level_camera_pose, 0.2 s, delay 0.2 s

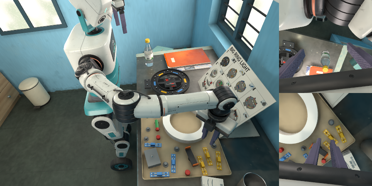R 217 667 350, 0 100 0, 65 0 -76, 27. L -169 447 1037, 0 100 0, -41 0 91, 128. Base. Camera 789, -8 71 70, 99 11 0
R554667337500600500565500424027 L458612509500600500459500591128 B500500500

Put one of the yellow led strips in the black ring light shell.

R556680332500600500515500401027
